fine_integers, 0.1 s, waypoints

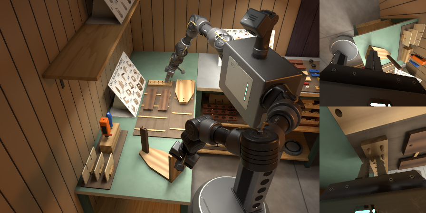R 254 -756 46, 35 -15 -93, 40 92 0, 20. L 499 223 307, 20 -23 -95, 63 -72 31, 0. Base. Camera 745 919 1264, -19 -74 -65, -96 27 -3
25404,-75579,4589,5584,27030,-1138,1979,49904,22303,30723,26640,10041,1597,0,0,0,0

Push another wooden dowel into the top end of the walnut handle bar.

25431,-75592,4653,5618,27018,-1170,141,49924,22324,30707,26639,10040,1593,500,-5,-5,-5
